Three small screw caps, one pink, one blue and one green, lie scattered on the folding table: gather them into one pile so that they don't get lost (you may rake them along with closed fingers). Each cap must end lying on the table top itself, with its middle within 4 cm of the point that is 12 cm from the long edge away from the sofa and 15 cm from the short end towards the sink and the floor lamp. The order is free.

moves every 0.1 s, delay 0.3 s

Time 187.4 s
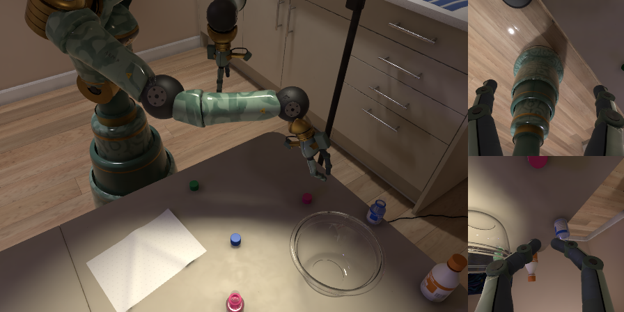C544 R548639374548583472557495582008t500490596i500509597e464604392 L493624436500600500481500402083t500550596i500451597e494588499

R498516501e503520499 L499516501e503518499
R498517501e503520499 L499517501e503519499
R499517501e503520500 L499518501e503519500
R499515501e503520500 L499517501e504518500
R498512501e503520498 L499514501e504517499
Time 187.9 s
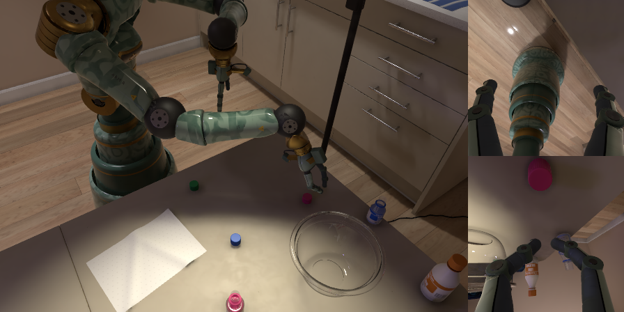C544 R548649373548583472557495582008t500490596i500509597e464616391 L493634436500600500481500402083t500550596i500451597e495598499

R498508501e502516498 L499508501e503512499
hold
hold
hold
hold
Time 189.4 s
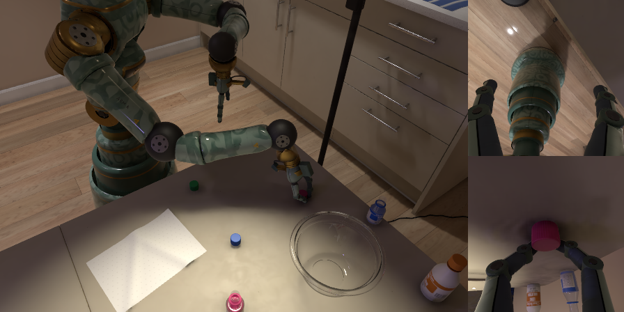C544 R540661381537590477560495580008t500490596i500509597e461630390 L493640436500600500481500402083t500550596i500451597e497605499

R466499531508504514500
R473499524506504511500
R481499517504503507500
R490499509502501504500
hold
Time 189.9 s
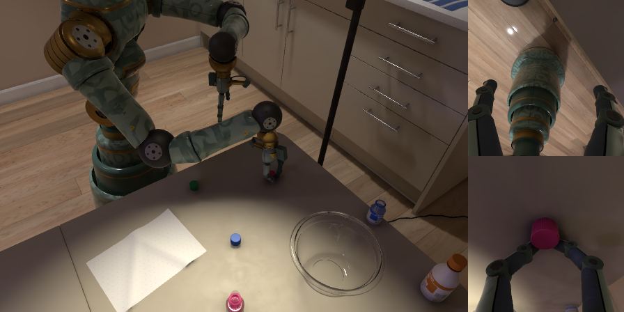C544 R523661396514598489566499575008t500490596i500509597e456636392 L493640436500600500481500402083t500550596i500451597e497605499

R499499501
hold
R499498500500501499500
R502489496501506499500
R502480488502512500500
R493478472504520500500
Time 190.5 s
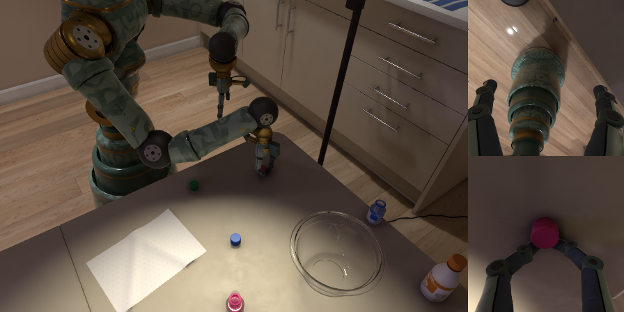C544 R520661398510599490567500574008t500490596i500509597e456637393 L493640436500600500481500402083t500550596i500451597e497605499

R482481455505527500500e491493478
R475488446505530500500e482489466
R474493445504530501500e478484461
R474496445504530501500e476479461
R475499445504530501500e476476465
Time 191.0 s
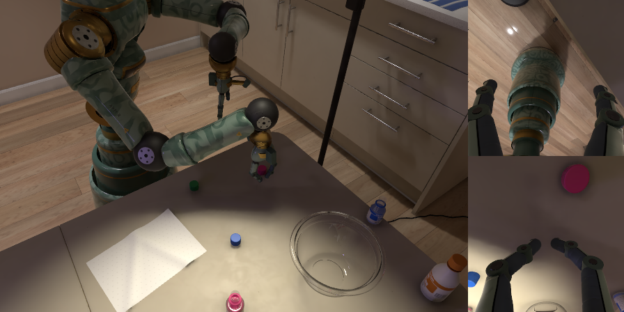C544 R515652380507600494591496542008t500490596i500509597e453633383 L493640436500600500481500402083t500550596i500451597e497605499

R475502445503530501500e479479474
R475505447503530502500e486487484 L499500501
R480510459503525502500
R487512474502519501500
R493507488500511501500
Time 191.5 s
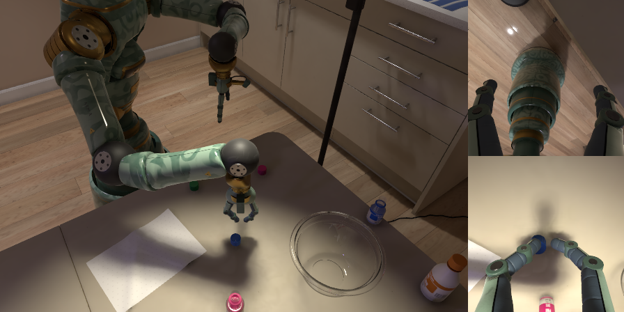C544 R502653350502600499599498486008t500490596i500509597e441622367 L493640436500600500481500402083t500550596i500451597e497605499

hold
hold
hold
hold
hold
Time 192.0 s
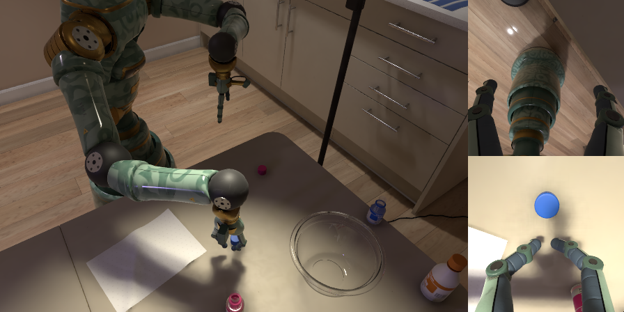C544 R498656343500600500595500468008t500490596i500509597e440622366 L493640436500600500481500402083t500550596i500451597e497605499

R499498502
R499498503
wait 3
R501507504500499500500
R504514507
R504511511500499500500
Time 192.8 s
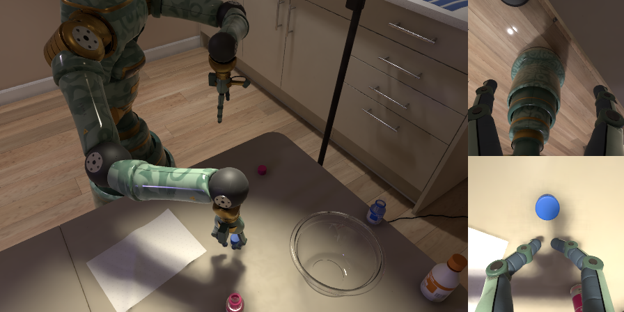C544 R498656343500600500595500468008t500490596i500509597e440622366 L493641436500600500481500402083t500550596i500451597e497605499

R504505515
R505501521
R507499527
R509499533
R511499538
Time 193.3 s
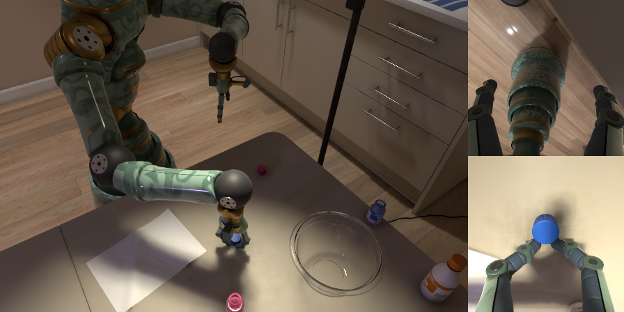C544 R501661348500600500595500470008t500490596i500509597e441626369 L493641436500600500481500402083t500550596i500451597e497605499

R512499540
R512499540
R511499540
R511499540
R512498539e515502515
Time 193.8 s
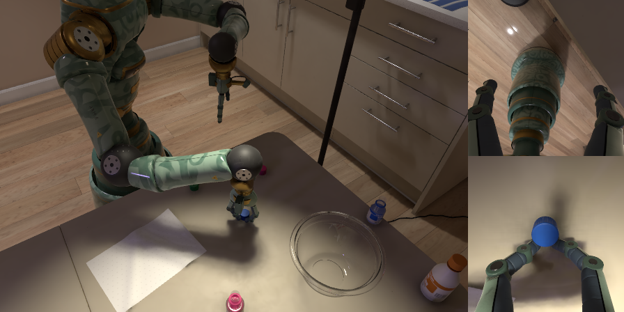C544 R507661367500600500595500470008t500490596i500509597e445630375 L493641436500600500481500402083t500550596i500451597e497605499

R511498538e515498512
R508499531e513498510
R506499521
R503499511
hold
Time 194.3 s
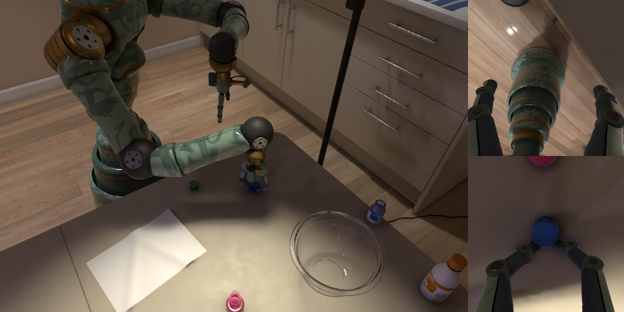C544 R513661387500600500595500470008t500490596i500509597e452632382 L493640436500600500481500402083t500550596i500451597e497605499

hold
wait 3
R498499500
hold
hold
hold
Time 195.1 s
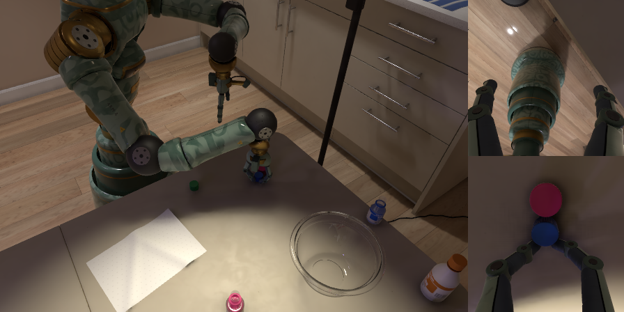C544 R514661391500600500595500470008t500490596i500509597e453632383 L493641436500600500481500402083t500550596i500451597e497605499

R495489496500506500500e500494494
R488479492500513500500e495490485
R471477492500521500500e480489474
R453480494500527500500e464487464
R442486495500530500500e453481461
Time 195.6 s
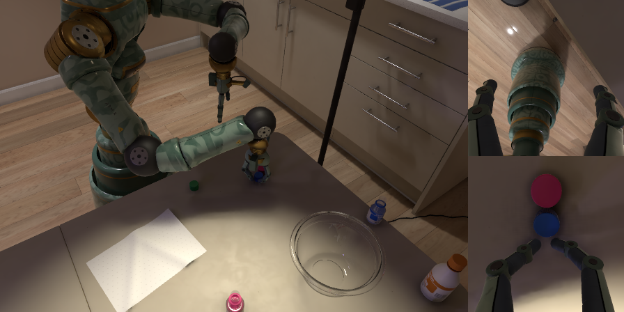C544 R512657389500600500592500461008t500490596i500509597e451630379 L493641436500600500481500402083t500550596i500451597e497605499

R439494495500530500500e448474463
R439500496500531500500e446473470
R441505496500531500500e447472478
R455510497500526500500e459476487
R471512499500520501500e475481493
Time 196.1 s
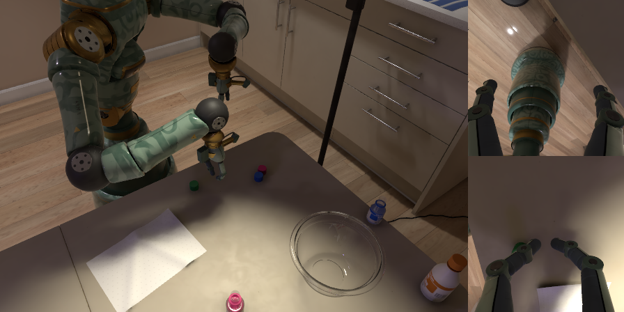C544 R483651386501600500559500419008t500490596i500509597e426619360 L493641436500600500481500402083t500550596i500451597e497605499

R486508500500511501500e490490497
R495503500e497498499
hold
hold
R503506501499500499500
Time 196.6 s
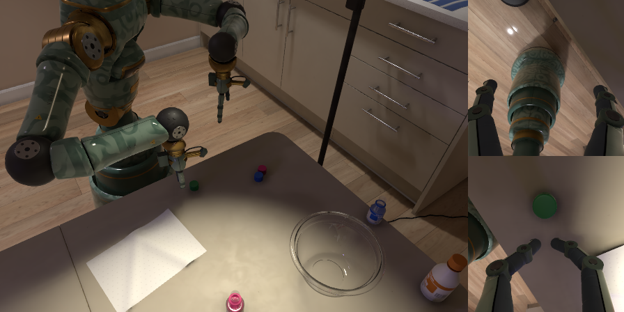C544 R469656385500600500532500405008t500490596i500509597e413610356 L493641436500600500481500402083t500550596i500451597e497605499

R507513502499499499500
R511511504
R514505506
R519502508
R524500509
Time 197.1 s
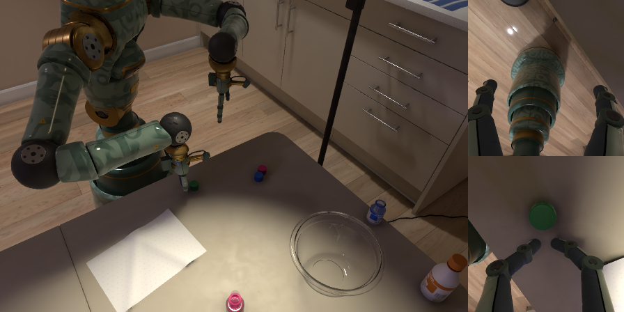C544 R472660385500600500533500406008t500490596i500509597e415615357 L493641436500600500481500402083t500550596i500451597e497605499

R530499512
R536499514
R538499515
R537498515
R537498514
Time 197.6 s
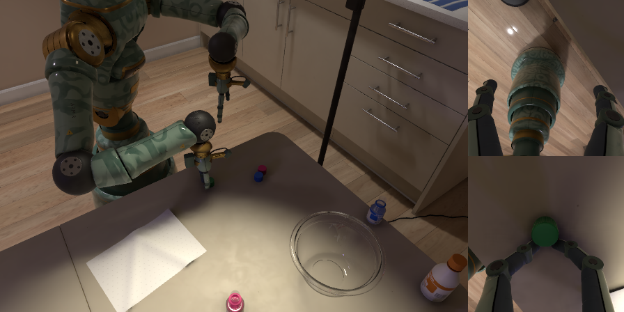C544 R487661390500600500533500406008t500490596i500509597e429626365 L493641436500600500481500402083t500550596i500451597e497605499

R536499513
R529499511
R519499508
R509499504
R502499502
